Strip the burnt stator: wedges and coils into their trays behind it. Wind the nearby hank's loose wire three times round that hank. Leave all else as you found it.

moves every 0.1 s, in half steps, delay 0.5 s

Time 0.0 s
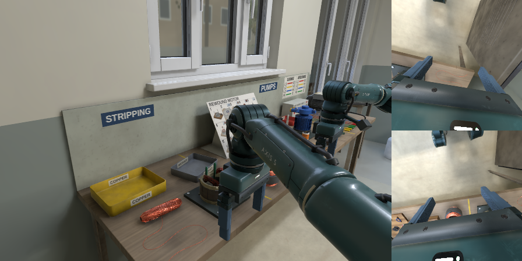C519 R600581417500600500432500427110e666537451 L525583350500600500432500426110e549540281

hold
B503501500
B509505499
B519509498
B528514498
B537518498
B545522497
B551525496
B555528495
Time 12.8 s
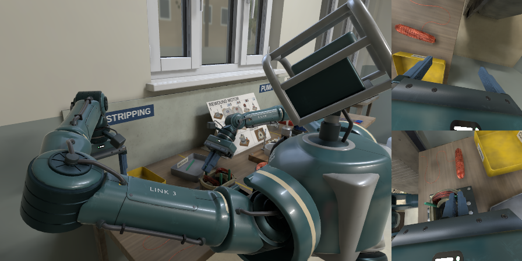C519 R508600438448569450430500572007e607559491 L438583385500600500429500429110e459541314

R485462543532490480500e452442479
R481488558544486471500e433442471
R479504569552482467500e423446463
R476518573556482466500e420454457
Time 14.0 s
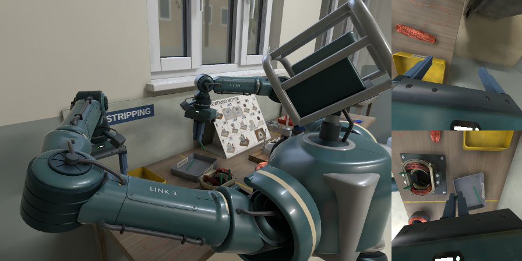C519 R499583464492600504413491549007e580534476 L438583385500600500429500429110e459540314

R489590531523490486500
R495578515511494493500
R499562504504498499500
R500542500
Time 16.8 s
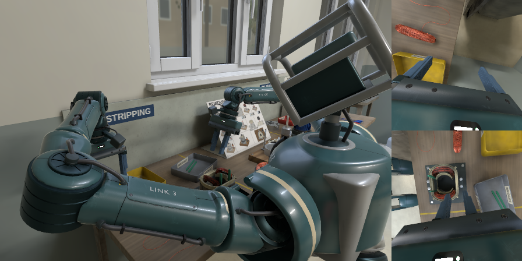C519 R520588448468591472422492562028e605542487 L438583385500600500429500429110e459540314

R498546492e492510502
R497530497500500500472
hold
R500504500
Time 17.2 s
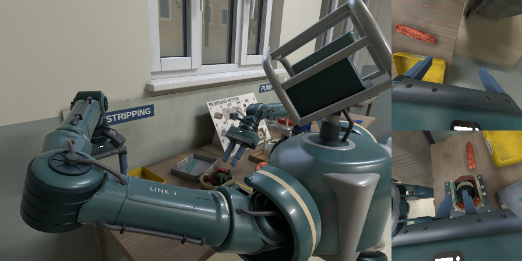C519 R528594435449571451430499571028e625556489 L438583385500600500429500429110e459540314

hold
hold
hold
hold
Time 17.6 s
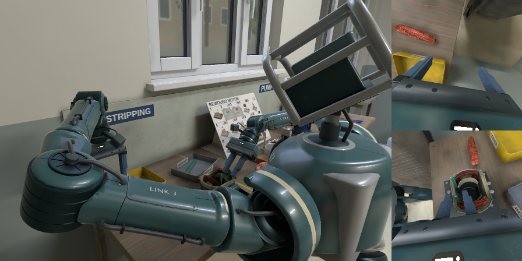C519 R528602433448569450431500572028e626559489 L438583385500600500429500429110e459540314

hold
hold
hold
R500484500
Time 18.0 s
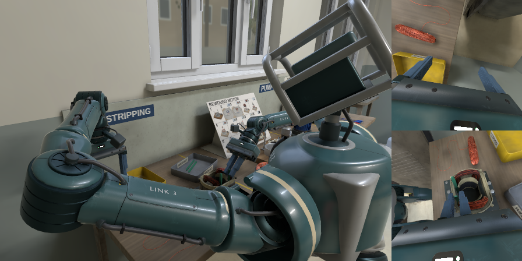C519 R528602433448570450430500572009e626560489 L438583385500600500429500429110e459540314

R500466500
R500436500
R500414500
R497404503501498498500
R494410508505496495500e482454494
R481434525518494490500
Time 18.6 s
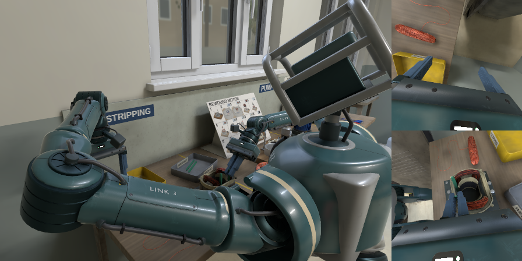C519 R528601433448569450430500572007e626559489 L438583385500600500429500429110e459540314

R469462542533490482500
R459488559545484473500
R453504569552482467500
R450518574556482466500
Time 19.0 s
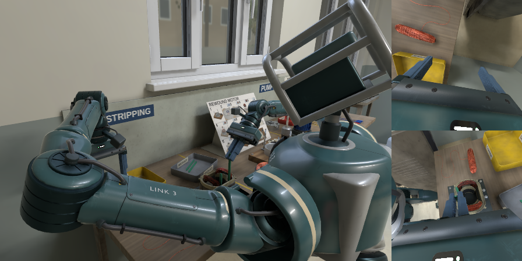C519 R528585433449570451430500572007e626554489 L438583385500600500429500429110e459540314

R448530576558482466500e394452461
R449552578558482466500e395466457
R449572578558482468500
R449588580558482468500
